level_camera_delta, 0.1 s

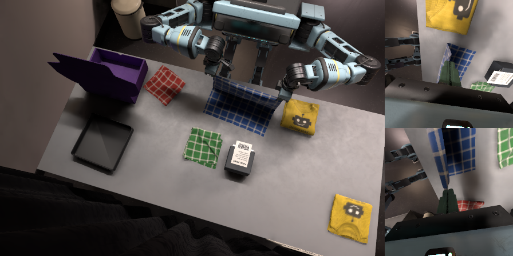R 53 1147 628, 1 100 -2, -37 -2 -93, 1. L 355 1153 505, -2 100 -1, -35 -2 -93, 1. Base. Camera 2142, -4 95 30, 100 4 0

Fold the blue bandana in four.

R511501528492500504499 L511500527491501500499 B500500500
